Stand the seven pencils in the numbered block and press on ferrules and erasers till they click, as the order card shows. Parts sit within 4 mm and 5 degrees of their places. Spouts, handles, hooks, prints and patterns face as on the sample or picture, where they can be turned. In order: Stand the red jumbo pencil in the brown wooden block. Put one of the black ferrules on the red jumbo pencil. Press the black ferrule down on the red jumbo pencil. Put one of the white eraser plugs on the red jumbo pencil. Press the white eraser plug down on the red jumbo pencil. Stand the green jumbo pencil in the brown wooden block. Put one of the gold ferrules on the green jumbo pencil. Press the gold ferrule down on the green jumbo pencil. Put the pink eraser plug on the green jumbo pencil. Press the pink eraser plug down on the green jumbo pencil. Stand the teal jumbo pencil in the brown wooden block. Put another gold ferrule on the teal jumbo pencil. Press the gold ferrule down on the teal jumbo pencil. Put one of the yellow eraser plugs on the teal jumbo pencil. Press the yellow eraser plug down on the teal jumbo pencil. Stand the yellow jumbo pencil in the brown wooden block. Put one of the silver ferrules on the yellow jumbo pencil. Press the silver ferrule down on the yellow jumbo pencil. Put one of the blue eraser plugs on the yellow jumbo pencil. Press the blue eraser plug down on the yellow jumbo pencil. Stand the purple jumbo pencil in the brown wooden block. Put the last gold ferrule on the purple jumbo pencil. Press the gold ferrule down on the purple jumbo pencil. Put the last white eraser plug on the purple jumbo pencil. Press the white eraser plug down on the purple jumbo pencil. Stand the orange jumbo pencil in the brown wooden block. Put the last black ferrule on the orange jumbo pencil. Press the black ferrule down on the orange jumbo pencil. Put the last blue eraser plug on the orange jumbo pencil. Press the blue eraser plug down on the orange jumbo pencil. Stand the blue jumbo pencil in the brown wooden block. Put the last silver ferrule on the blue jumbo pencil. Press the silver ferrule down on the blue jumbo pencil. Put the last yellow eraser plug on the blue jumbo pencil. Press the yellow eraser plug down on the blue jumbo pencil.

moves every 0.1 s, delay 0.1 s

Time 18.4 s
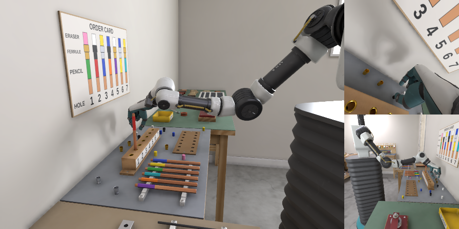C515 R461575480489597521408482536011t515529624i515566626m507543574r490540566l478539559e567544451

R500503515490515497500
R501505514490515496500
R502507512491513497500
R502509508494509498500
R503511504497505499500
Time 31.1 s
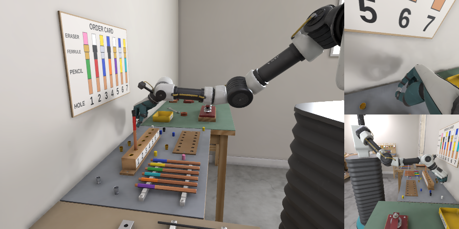C515 R458576494473593475432500573002t515533625i516557626m507544571r490540563l479539557e565536464

R501471466499481499500
R501471466500481499500
R502472466500481500500
R503472466499481500500
R504471466499481500500
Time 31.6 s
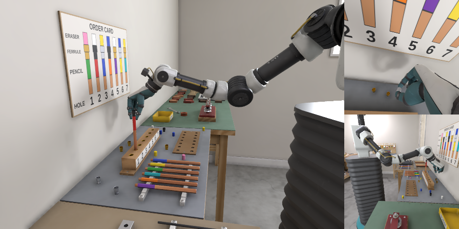C515 R458563478484593468412501548002t515533625i516557626m507544571r490540563l479539557e566535465

R505471465499482500500
R505473465499482500500
R506473465499481500500
R506472466500481500500
R507472466500481500500
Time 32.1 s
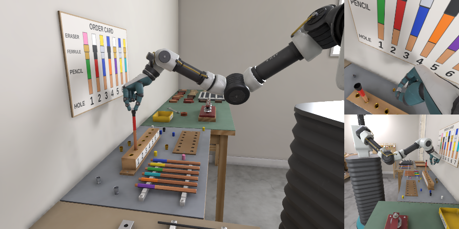C515 R461548457497593463401502512002t515533625i516557626m507544571r490540563l479539557e562532464

R508473465499481501500
R509474465499482501500
R508476467499482501500
R507481470499484501500
R507488475499487500500
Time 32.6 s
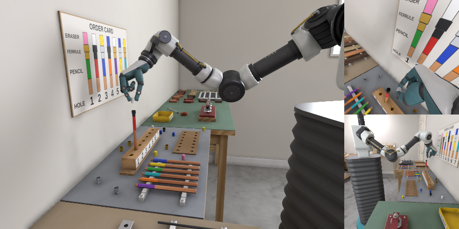C515 R465535439508593464403500478002t515533625i516557626m507544571r490540563l479539557e555529458

R506499484500491500500
R504506492500495500500
R502506496
hold
hold
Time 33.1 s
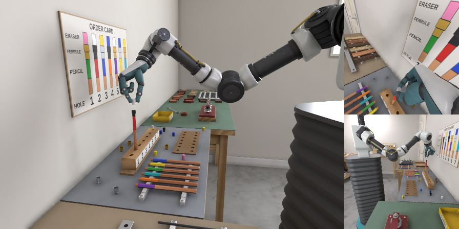C515 R466536434512593464406500467002t515533625i516557626m507544571r490540563l479539557e553529455

hold
R501504499
R500509499
R500510499
R500508499
R501506499
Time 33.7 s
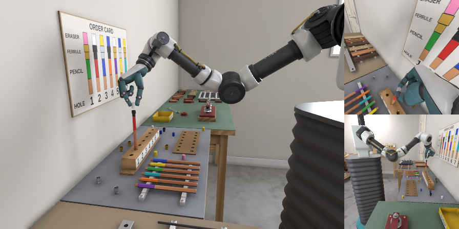C515 R466539433512593464406500467002t515533625i516557626m507544571r490540563l479539557e554530454

R501504499
R501502499
hold
hold
hold
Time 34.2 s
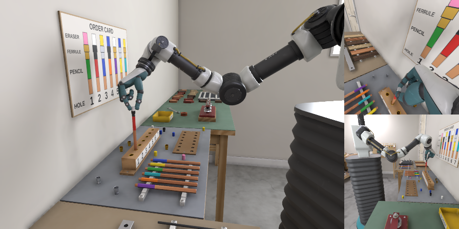C515 R466542433512593464406500467002t515533625i516557626m507544571r490540563l479539557e555531454

Rt501501500i500499500
R502499499t501500500i500499500
Rt500498500i500502500
R502497500t500496500i500504500
R502495500
R502492499501500501500t500499500i499504500m500500501r500500501
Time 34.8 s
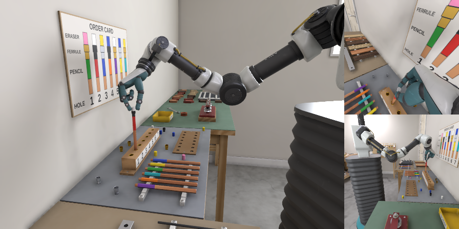C515 R466542433512593464406500467005t515531625i516559626m507544571r490540563l479539557e555531454

R502491498504500502500t500501500m500500502r500500502l500500502
R502490497508500503500
R502491496511500503500m500500502r500500502
R501493495512500504500t500507500i501494500l500500501
R501496495513500505500
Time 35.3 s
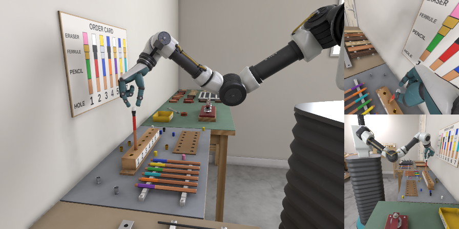C515 R466539433509596474406500467008t515530625i515562626m507544573r490540565l479539559e554531451

R502498496513500505500t500507500i501493500
R502500497513500504500t500506499i501493499
R502500498512500504500t500506499i501494499
R502500498508500503500t500503499i500497499
R502500499t501506498i501494498m500500498r500501498l500500499
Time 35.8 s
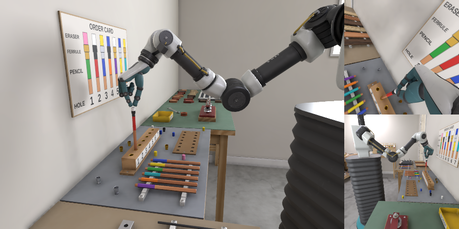C515 R466539433501600497406500467000t515540624i517553626m507544574r490540566l479539559e554535441

R501505499t500504499i500495499m500500497r500500497l501500497
R501510499t500504499i501496499m500500497r500500497
R502515499m500500497r500500497l501500497
R502523499t501508498i502492497m500500497l500501498
R501526499t501506499i501495498m500500497r500501498
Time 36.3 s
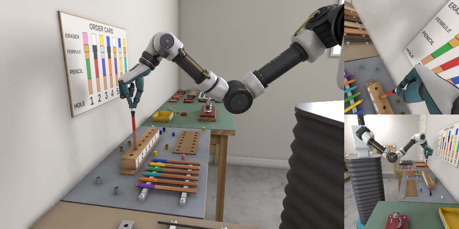C515 R466541433498600500406498467000t515541624i517551625m507544570r490540562l479539556e555536440

R501527499m500500499
R500521500t501504500i500496499m500500501r500500501l500500501
R499514500m500500503r500500502l500500502
R499513499t501506499i501493498
Rt501507498i501491497m500500499r500501499l500500499
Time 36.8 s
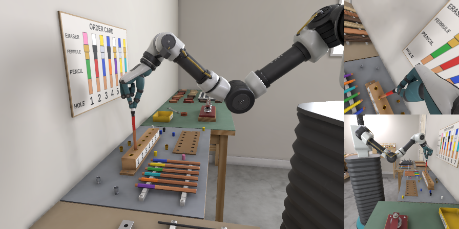C515 R466540433497600500406498467000t514543624i517553626m507544569r490541562l479540556e555536440

Rt501506498i501492497
hold
R501512498t502506498i502491497m500500499
R501504498t502507498i502489497m500500498r499500498l501501498
R501496498500499498500m500500497
